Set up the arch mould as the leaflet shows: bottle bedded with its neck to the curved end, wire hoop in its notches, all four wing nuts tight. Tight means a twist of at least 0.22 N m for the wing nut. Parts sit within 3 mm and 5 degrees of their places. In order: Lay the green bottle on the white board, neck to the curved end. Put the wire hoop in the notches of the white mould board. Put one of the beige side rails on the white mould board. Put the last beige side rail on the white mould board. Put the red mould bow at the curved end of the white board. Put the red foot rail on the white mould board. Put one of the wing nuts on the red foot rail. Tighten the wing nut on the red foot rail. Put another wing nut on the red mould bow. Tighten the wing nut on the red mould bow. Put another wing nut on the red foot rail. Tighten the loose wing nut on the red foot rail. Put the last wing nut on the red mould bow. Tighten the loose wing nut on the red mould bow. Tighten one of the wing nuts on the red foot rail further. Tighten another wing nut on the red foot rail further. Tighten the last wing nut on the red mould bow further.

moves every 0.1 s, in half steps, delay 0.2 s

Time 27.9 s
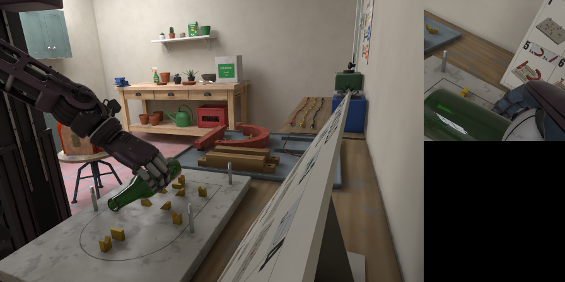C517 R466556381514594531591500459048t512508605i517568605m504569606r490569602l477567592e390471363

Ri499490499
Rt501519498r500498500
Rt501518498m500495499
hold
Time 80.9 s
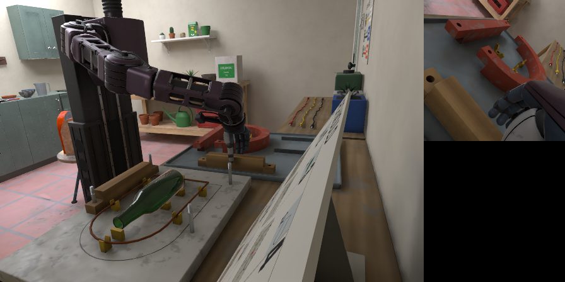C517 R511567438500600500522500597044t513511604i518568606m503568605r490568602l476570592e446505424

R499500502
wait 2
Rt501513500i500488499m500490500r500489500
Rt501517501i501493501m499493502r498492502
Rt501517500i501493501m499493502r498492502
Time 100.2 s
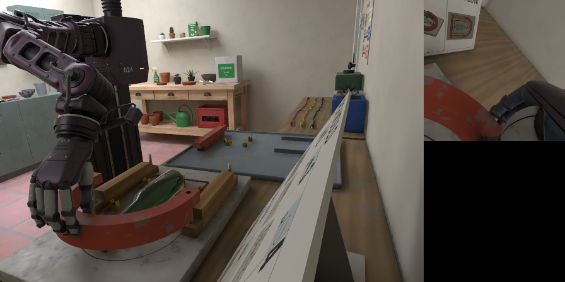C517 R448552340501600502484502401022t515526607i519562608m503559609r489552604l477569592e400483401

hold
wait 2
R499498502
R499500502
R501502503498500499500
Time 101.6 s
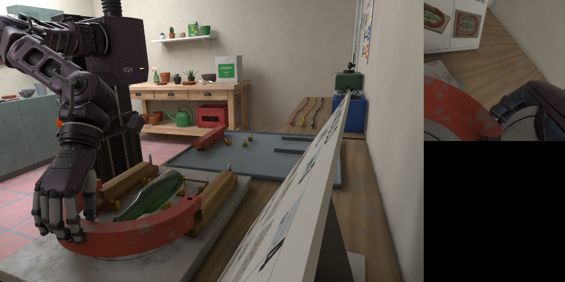C517 R449555339499600500486500401022t515526607i519562608m503559609r489552604l477569592e402485402

R499508502
R500508504
R500506504
hold
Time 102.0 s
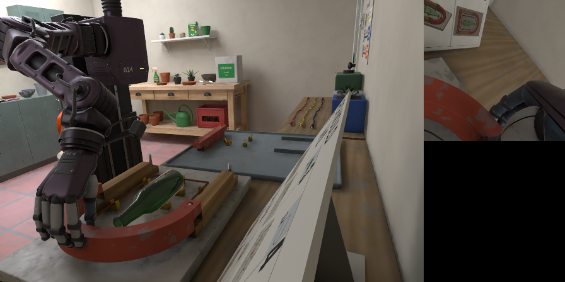C517 R448557339498600500486500401022t515526607i519562608m503559609r489552604l477569592e403486402

hold
hold
R498498504
R498502504502500496500
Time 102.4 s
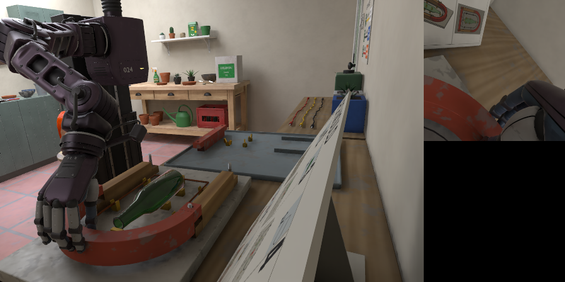C517 R448558339498600500486500401022t515526607i519562608m503559609r489552604l477569592e403486402

R497508503
R497510501502500496500
R499510502502500496500
R499508502504500495500
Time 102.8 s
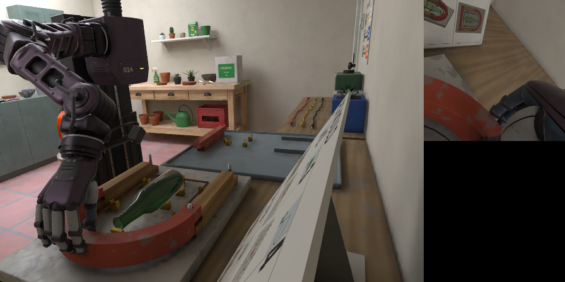C517 R448559339500600501486501401022t515526607i519562608m503559609r489552604l477569592e403487402

R498508504
R498508504
R500506504
hold
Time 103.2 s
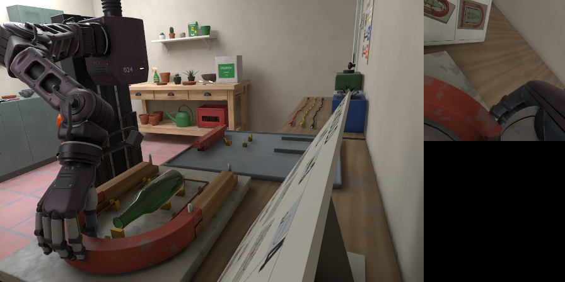C517 R448562339502600503486503401022t515526607i519562608m503559609r489552604l477569592e403488402

hold
Rt496505498i500495499m501494498r501494498
Rt499501500i500499500m500499500r500499500
Rt500499500i500502500m500502500r500502500l500502500
R500494504t500498500i500505500m500505500r500505500
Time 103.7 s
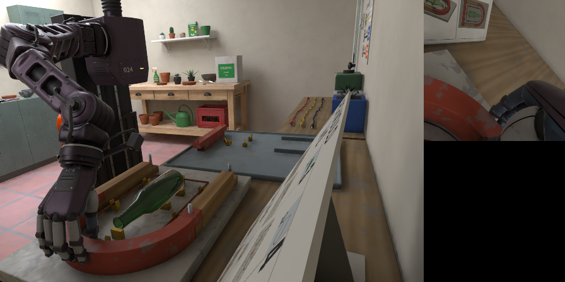C517 R448563339502600502486503401023t515524607i519561608m503558609r489552604l477569592e403489402

R498488504t499493498i499506498m500507498r501503499l500505500
R500478504498498499500t498484496i499511497m500514497r501512498l500513496
R503464517498492499500t498487497i499506497m500509497r500514498
R509452535500486500500t499492499i499502499m500503498
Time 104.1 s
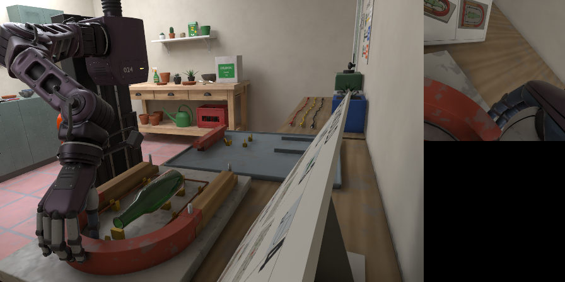C517 R448561339502600503486503401033t515520606i519566607m503564608r489556604l476574592e403488402

R515452564499474502500t499499500i499497500m500497499r500505499l500501500e451464496
R525460590499462502500l500497502e445466500
R534472616500452500500i500498500l500496502
R537480633500446500500t500501500l501492503
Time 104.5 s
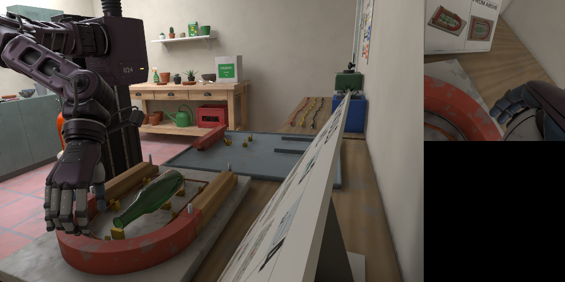C517 R450554347501600502499502400047t513509604i518569606m503569605r489569602l476583588e396483401

R540488641500446500500i500499500l501491502
R541492643500448500500l500491502
R543496644502452501500l500495500e498496499
R541498643502454501500e512496497
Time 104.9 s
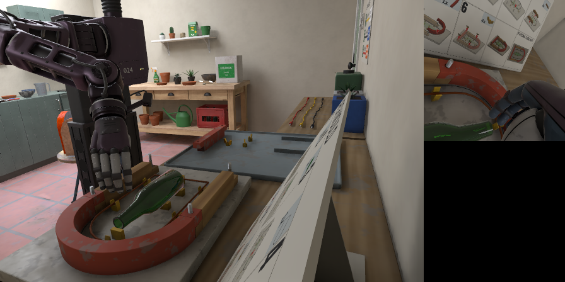C517 R457550372501600501532500405045t513510604i518568606m503568605r489569602l477573592e387480402

R543500644500454500500l500499500e528498497
R541500643500454500500e537502495
R544500642500454500500e554500498
R542500641500456500500
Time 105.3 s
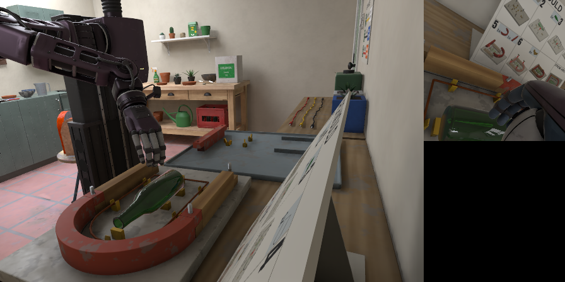C517 R465549399500600500559500420045t513511604i517568606m503568605r489569602l477570592e388480402

R543502644500460500500
R541504643502466501500
R541504643502470501500e612512515
R542504641500472500500e624510527
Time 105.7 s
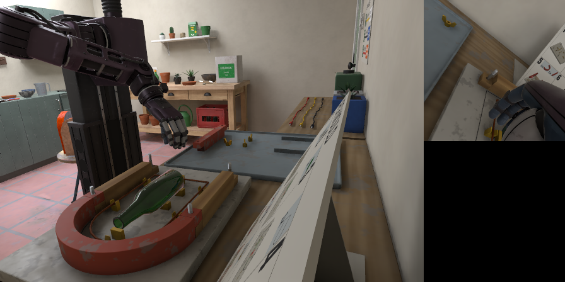C517 R473550426500600500579500439045t513511604i517568606m503568605r489569602l477570592e401481401

R541504643500472500500e640488540
R541504643500472500500
R540506641500474500500
R540506641500474500500
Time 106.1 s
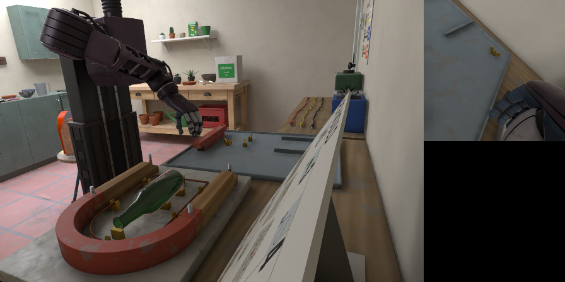C517 R480551453500600500589500455045t513511604i517568606m503568605r489569602l477570592e425482406

R540510641500478500500
R541512639501480498500
R538518631501486498500
R534524620500490500500e586482617
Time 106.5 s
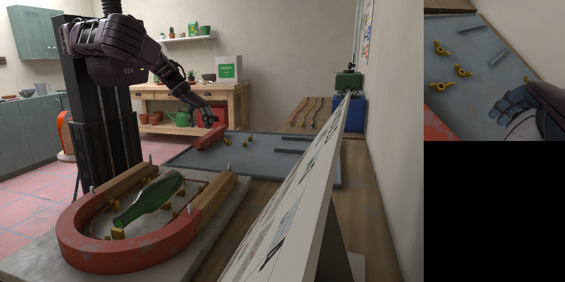C517 R488552479500600499595500470045t513511604i517568606m503568605r489569602l477570592e449485422

R525528592500494500500e558502591
R518528567500494500500
R508524536
R504516515
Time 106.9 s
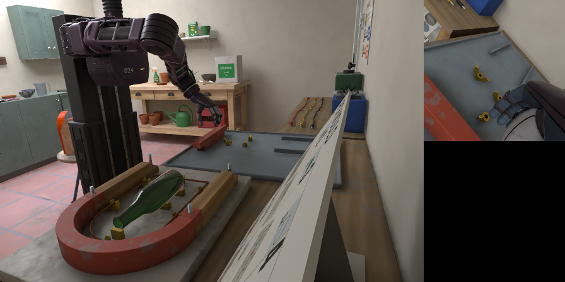C517 R494557500500600499597500476045t513511604i517568606m503568605r489569602l477570592e466483443

R501508503
R500502500501500498500
hold
hold
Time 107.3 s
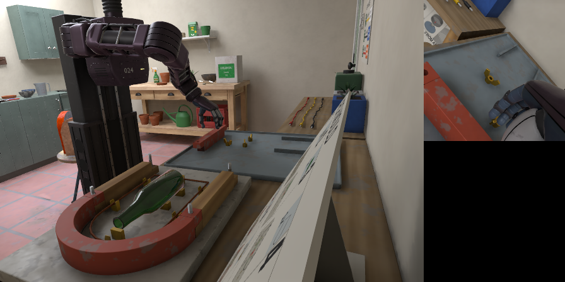C517 R495560503500600499597500477045t513511604i517568606m503568605r489569602l477570592e468487447

hold
hold
hold
R500502500
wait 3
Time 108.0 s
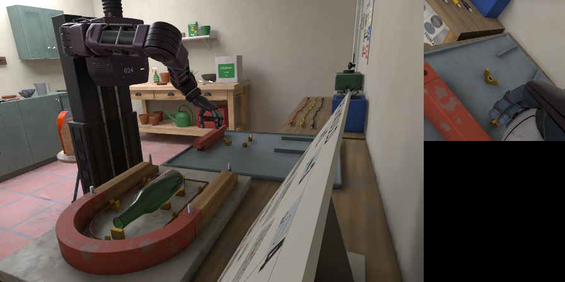C517 R495560503501600500597499477045t513511604i517568606m503568605r489569602l477570592e467487447

R499504502
R502508501e496514494
R502518501e495528498
R503524499502502501500e492534494
R502530501e493534497
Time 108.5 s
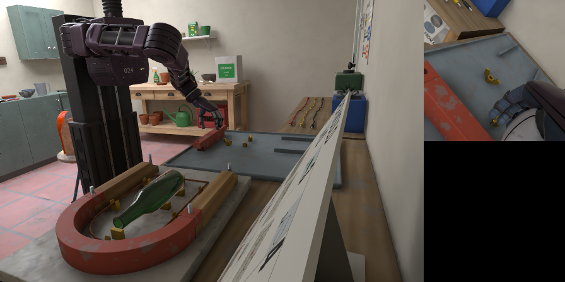C517 R495561503501600500597499477045t513511604i517568606m503568605r489569602l477570592e467488447

R502528501e491536496
R499524502e492532499
R500514500e494522499
hold
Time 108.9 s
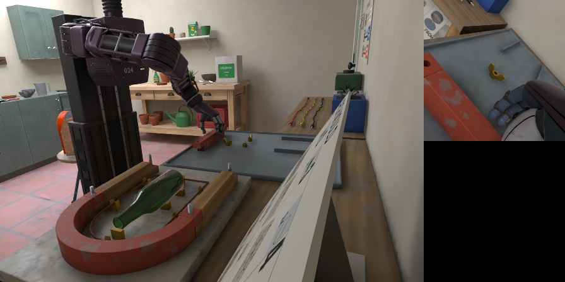C517 R496566503500600501597500477045t513511604i517568606m503568605r489569602l477570592e466495446

R499502502
hold
hold
Rt501513500i500489500m500490500r500490501
Rt501518501i502493501m500493502r498493502
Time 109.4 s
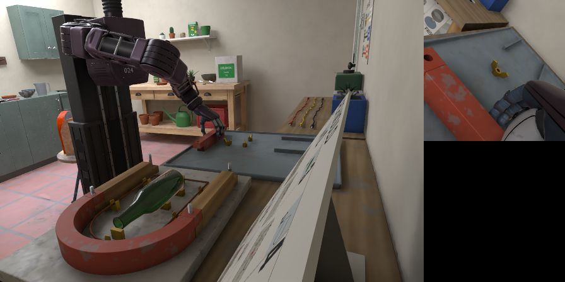C517 R496568503500600500597500476045t513511604i517568606m503568605r489569602l477570592e465498446

Rt501517500i501493501m500493502r498493502
Rt501515499i501493500m500492501r499491501
Rt502522496i500493501m500491500r501490500
Rt502525493m500490499r501489499
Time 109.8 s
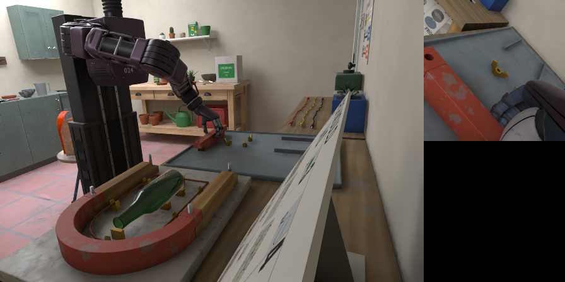C517 R496568503500600501597500476026t514523606i519562607m503561607r488562604l477570592e465498446

Rt502529491i500493500m500489498r502488497
Rt500529491i499488499
Rt499529490m501488497
R499502502499500502500t498528490
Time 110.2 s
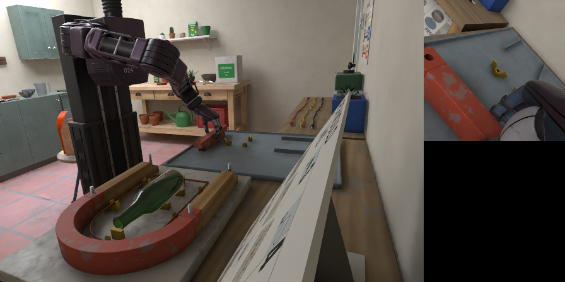C517 R496568503500600501597500477023t514525607i519562608m502559609r488556605l476569592e465498446

hold
hold
R499494502
R500480500e506476501
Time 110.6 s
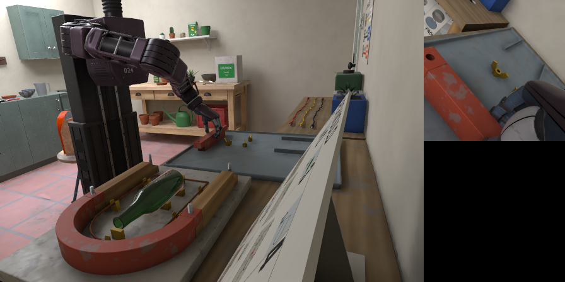C517 R496568503500600500597500477022t514525607i519561609m502558609r488556605l476570592e465497446

R498462495498498499500e505458489
R498448486498492499500
R493444462500480500500e481436450
R488452438500468500500e462426424
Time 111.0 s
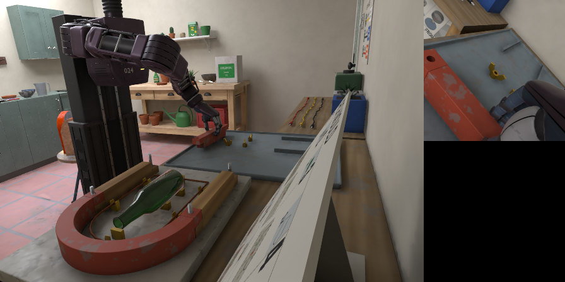C517 R495563502500600500598500478022t514525607i519561609m502558609r489555605l476570592e465491444

R482462409500454500500e426440390
R477472389500444500500e395452377
R476476378500438500500
R473478374499436502500
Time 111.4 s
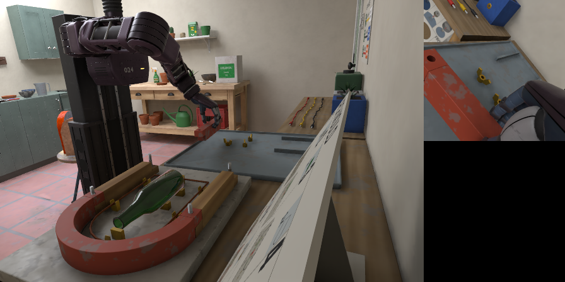C517 R494555492500600500600500496022t515525607i519561609m502558609r489555605l476570592e459482432

R472480376499436502500e389426435
R476482382501440503500e415420464
R483484405502452501500e453420492
R491486432501466498500e486430511
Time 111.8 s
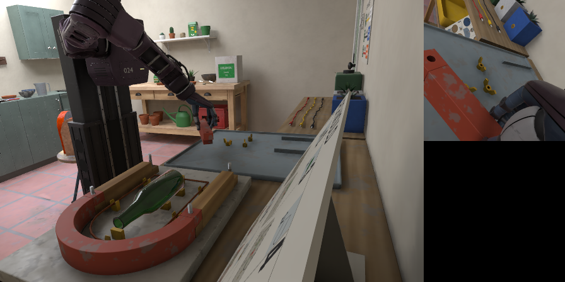C517 R489551468499600499593501537022t515525607i519561609m502558609r489555605l476570592e436470413

R496490459498480499500e497458512
R501494478498490499500e496482505
hold
hold
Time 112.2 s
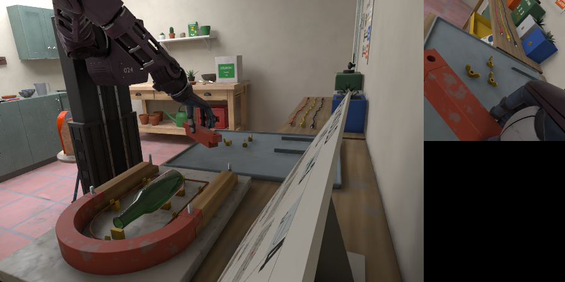C517 R486549453500600500580500560022t515525607i519561609m502558609r489555605l476570592e430458412

R499498502
hold
hold
hold
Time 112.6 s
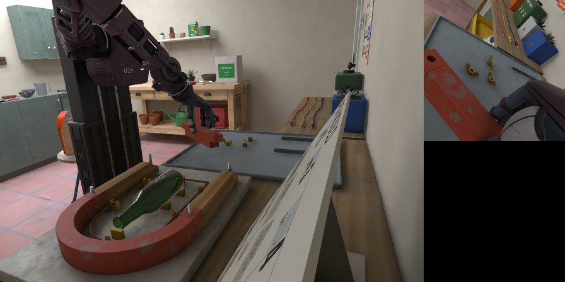C517 R486549452500600500579500561022t515525607i519561609m502558609r489555605l476570592e430457412

R498498490498494499500e479518484
R495496478498486499500e450548465
R490492454500474500500
R483486425500460500500
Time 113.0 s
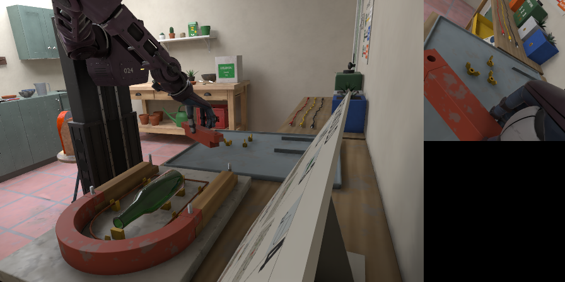C517 R487549451500600499579500562022t515525607i519561609m502558609r489555605l476570592e429458412

R478482396500448500500
R476480382500438500500
R478484383500438500500
R480494397500444500500
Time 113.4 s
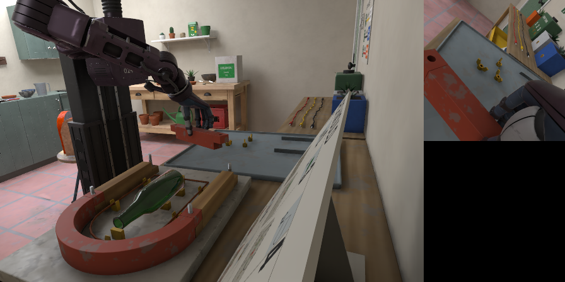C517 R484547437500600499562501578022t515525607i519562609m502558609r489555605l476570592e414475403

R485508421500456500500
R492522450500470500500e530518507
R496530474497484501500e524512506
R498528490
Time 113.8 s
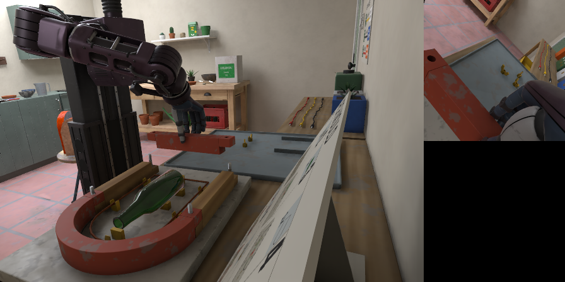C517 R480545417500600501530499595022t515525607i519562609m502558609r489555605l476570592e414482403

R500518500
hold
hold
hold
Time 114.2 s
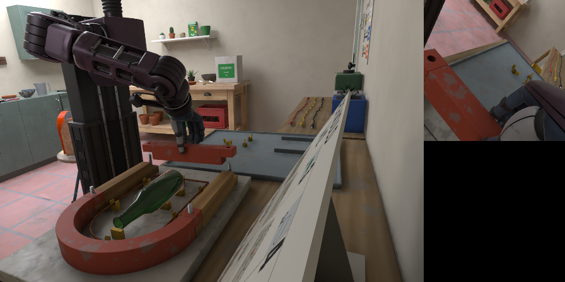C517 R479550413500600500523500597022t515525607i519562609m502558609r489555605l476570592e417484404

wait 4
R500496504
hold
hold
hold
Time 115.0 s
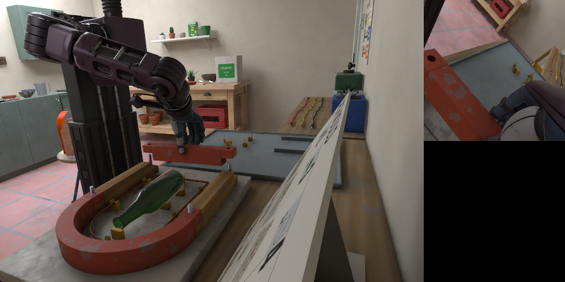C517 R480551413500600500523500597022t515525607i519562609m502558609r489555605l476570592e417484404

R499500502500498500500
R499502502501496503500
R498506504503496503500
R498508504502496505500
R498508504500494504500
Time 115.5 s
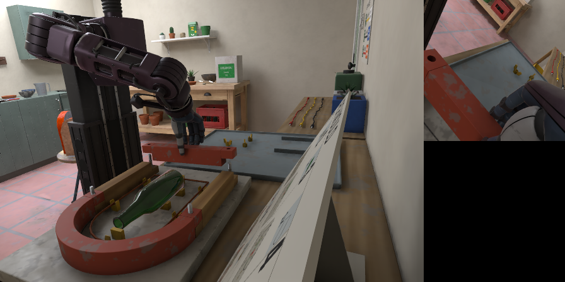C517 R479551413499600501522499598022t515525607i519562609m502558609r489555605l476570592e418485404

R499504502501496503500
hold
hold
hold
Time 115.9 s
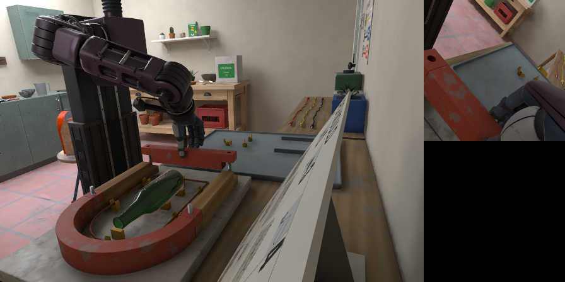C517 R479553413496600502519499598022t515525607i519562609m502558609r489555605l476570592e420486405

R500500504499500502500
hold
R500502504
R498504504497500503500
R500508504
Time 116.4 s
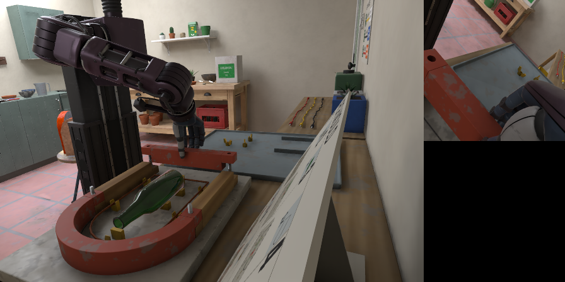C517 R479553414496600502519499598022t515525607i519562609m502558609r489555605l476570592e420486405

R500508504496500505500
R503508503
R501508503498500505500
R501508503
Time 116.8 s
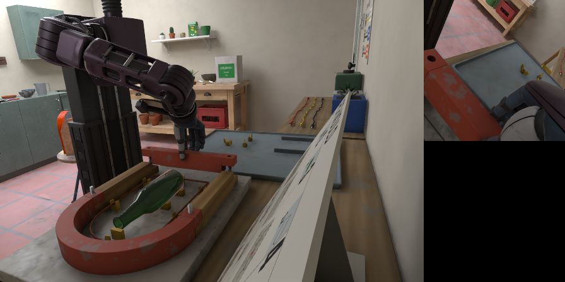C517 R479555414493600500519502598022t515525607i519562609m502558609r489555605l476570592e422487406

R500508504
R501508503498500499500
R500508504
R500508504
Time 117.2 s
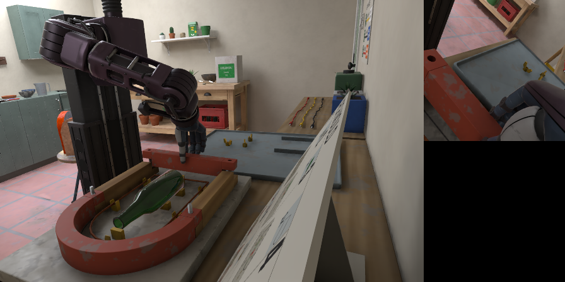C517 R480557414491600499519503598022t515524607i519561609m502558609r489554605l476570592e423488406

R500508504
R501508503
hold
hold
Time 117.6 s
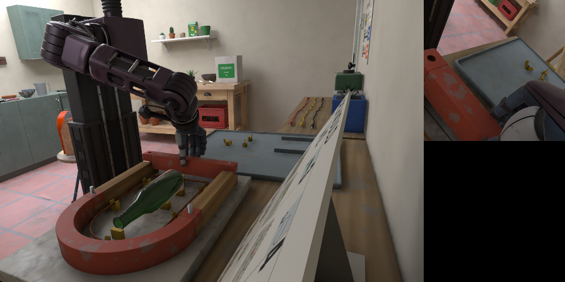C517 R480559414492600499519503598022t515524607i519561609m502557609r489554605l476570592e423488406

hold
R498498504
R498502504502500496500
R497506503501500492500
R497510503501500492500
R497510503
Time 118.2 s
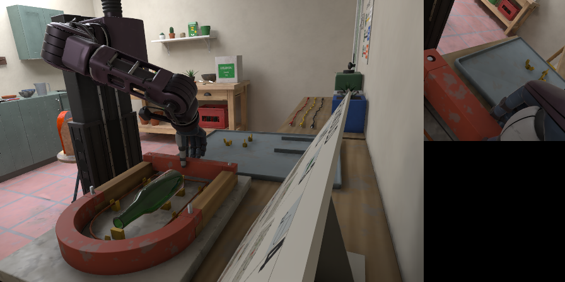C517 R480560414493600499519502598022t515524607i519561609m502557609r489554605l476570592e423490406

R499512502
R501510503
R501506503
hold
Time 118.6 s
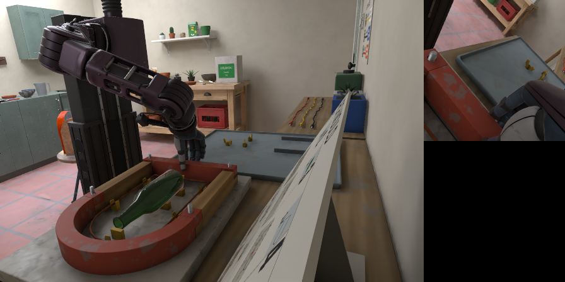C517 R479562414496600500519501598022t515524607i519561609m502557609r489554605l476570592e422491406

hold
Rt495508498i500492499m501492498r501493498
Rt498503500i500497500m500497500r500498499
Rt500499500i500501500m500501500r500501500l500501500
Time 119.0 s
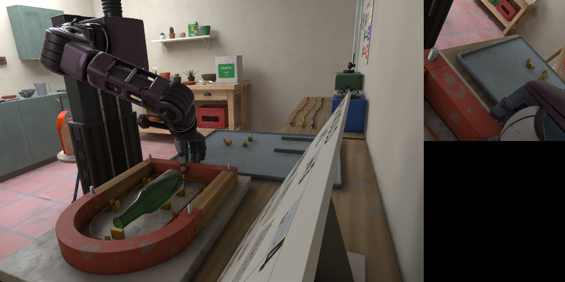C517 R479563414496600500519501598023t515523607i519561609m503557609r489554605l476570592e422491406

R499498502500500500500t500499499i499504499m500504499r500504500l500504500
R499490502t500497499i499507499m500506499r500505500l500505500
R499478502t499490496i499510496m501511497r501511498l500513496e497482497
R499464502t498485496i499513494m501512497r501514498l500514494
